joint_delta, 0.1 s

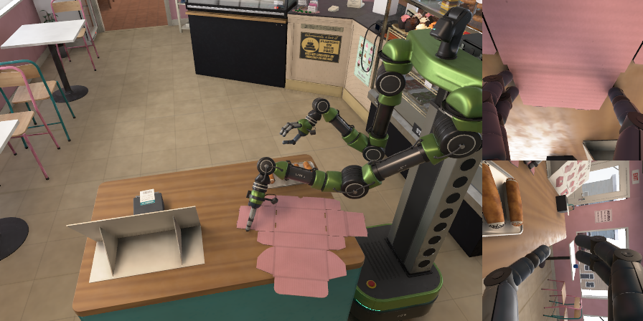R joints 30 -5 138 32 -103 -32, 522 -284 149, 93 34 -16, 17 -1 98, 32, tips 0 -25 145, 12 24 146, -12 24 146. L joints -20 44 59 -39 -90 -88, 752 52 16, 24 -10 -97, 32 95 -2, 121, tips 0 70 146, 12 -70 146, -12 -66 149. Torso joints 489. Base. Camera 909 1078 1123, -10 -78 -62, -99 16 -4

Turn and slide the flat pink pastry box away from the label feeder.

R500500500500500500500t500500500i500500500m500500500 L485429623530513396485t500494502i500507502m500501500 B500500500
